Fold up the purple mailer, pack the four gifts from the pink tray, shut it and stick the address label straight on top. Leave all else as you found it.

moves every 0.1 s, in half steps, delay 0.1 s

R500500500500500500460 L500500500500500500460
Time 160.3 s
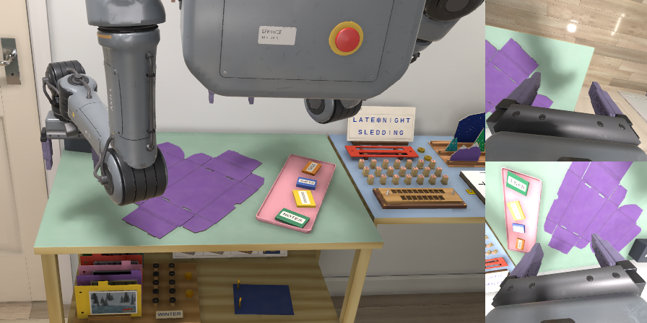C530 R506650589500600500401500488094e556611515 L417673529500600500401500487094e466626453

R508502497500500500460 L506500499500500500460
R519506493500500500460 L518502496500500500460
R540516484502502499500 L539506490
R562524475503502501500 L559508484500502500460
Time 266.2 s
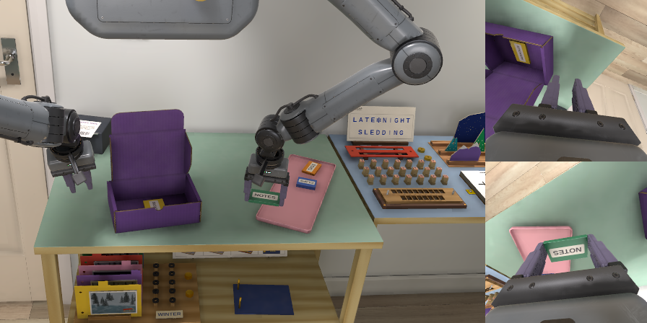C530 R530702553501598517401500510079e596589525 L421686530506592538405516474028e393589436

R434480504500466500500
R434478504501466502500
R432482500501470502500
R427484496500474500500
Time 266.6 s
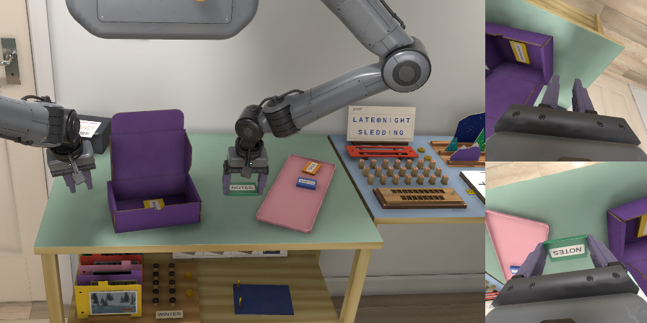C530 R514696554496598517402499481079e591597527 L421686530506592538405516474028e393589436

R418490490500482500500
R414494483500490500500e446550522
R411496478e436554533
R406498479e425556535
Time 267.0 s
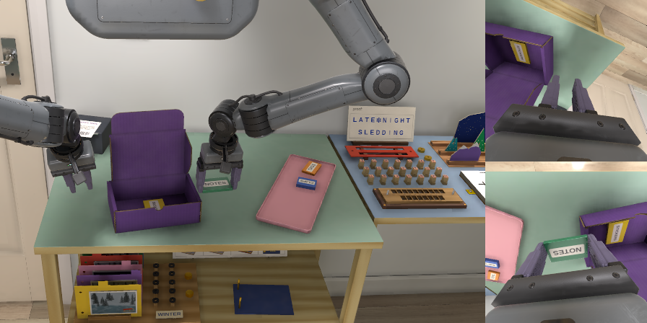C530 R498695551494598517405499470079e583605530 L421686530506593538405516474028e393589436

R406504479e419552532
R409508486
R414516502
R421524514
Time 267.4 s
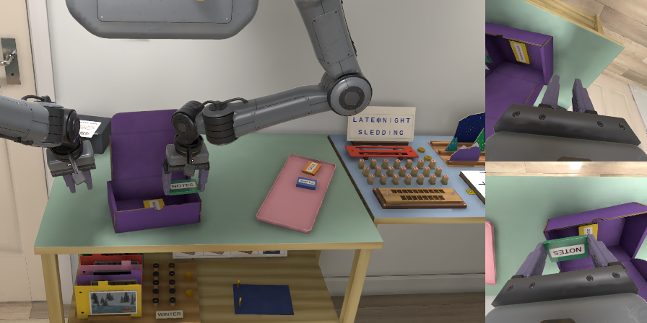C530 R477695547494598517405500469079e565616537 L421686530506593538405516474028e393588436

R438534522
R457540522
R478544514
R493546504
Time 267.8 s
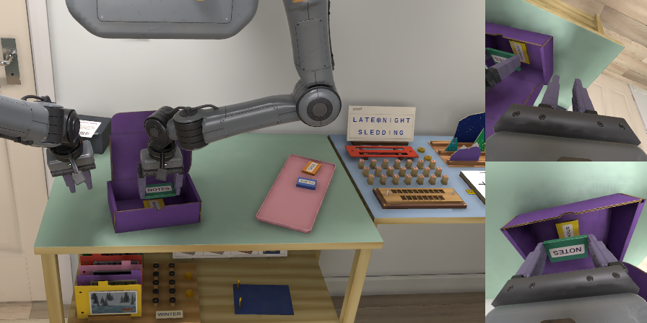C530 R463702551494598517405500469079e551622533 L421686530506593538405516474028e393589436

R500544500
R500540500500498500513
R500530500
R500518500
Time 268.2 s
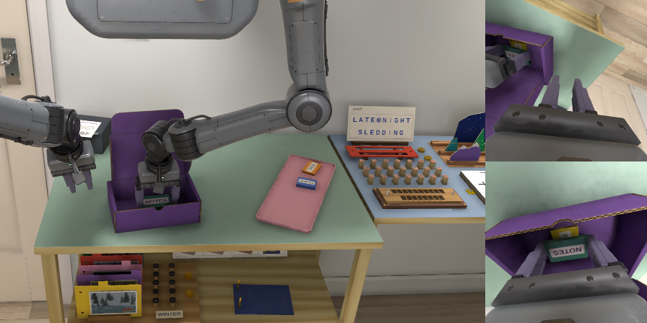C530 R462713552494598516405500469079e546623529 L421686530506593538405516474028e393589436

hold
hold
R501500502
hold
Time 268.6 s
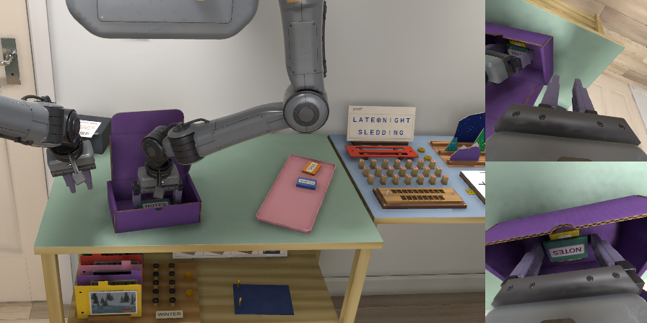C530 R462715552494598517405500469092e546623529 L421686530506592538405516474028e393588436

hold
hold
R500490500
R502476499
R505456497
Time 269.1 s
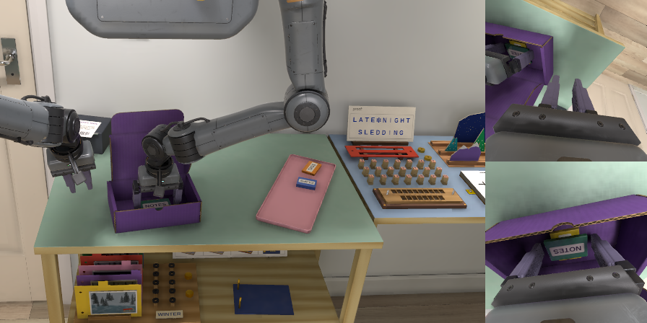C530 R462712552494598517405500469092e547623530 L421686530506592538405516474028e393588436

R512440493
R530440484
R551448475
R570462480
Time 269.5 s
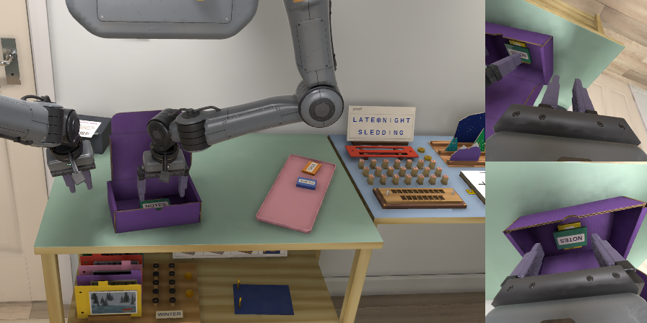C530 R467701549494598517405499468092e553621533 L421686530506592538405516475028e393588436

R584474490e578466512
R592486504e586458493
R595496516e585450473
R597500522
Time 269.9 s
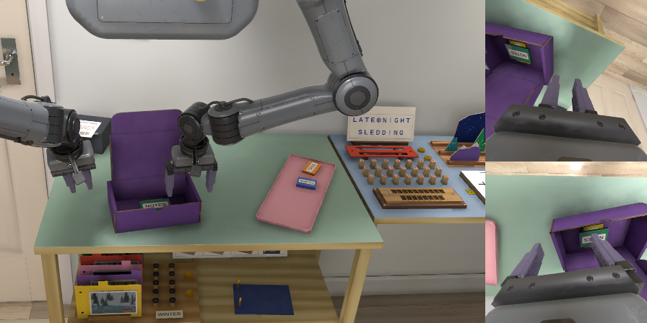C530 R489696549494598516405499468092e575611532 L421686530506592538405516475028e393589436

R596502529500502500463
R593502539500506500500
R587504545500510500500
R580506556500516500500e537462495
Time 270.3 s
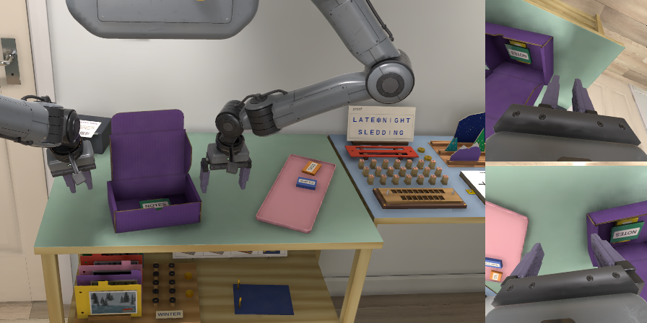C530 R507696556494598517404499471092e586601527 L421686530506592538405516475028e393588436

R576506565500520500500
R572506570500522500500
R571508571500524500500
R569508572500524500500
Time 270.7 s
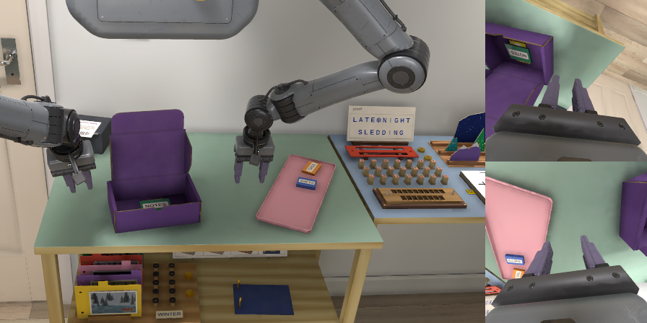C530 R524697570497598517401499487055e592595526 L421686530506592538405516475028e393589436

R572508573499524498500
R572508573499524498500
R571508571500524500500e501500521
R571508571500524500500e500500526
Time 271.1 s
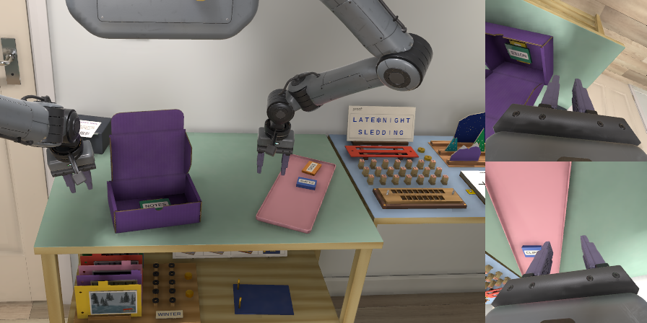C530 R541700588501598517400499508055e593594530 L421686530506592538405516475028e393589436

R572506573500524500500
R569506572500524500500
R571508571500524500500
R571508571500522500500
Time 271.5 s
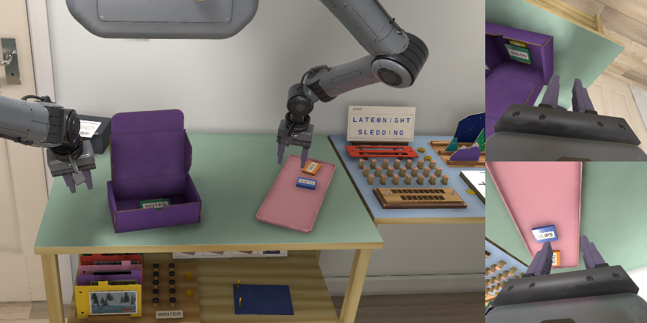C530 R557701605504599517403499526055e591596535 L421686530506592538405516474028e393588436

R570508570500522500500
R561512563500520500500
R549516552499518498500
R534524535499512498500
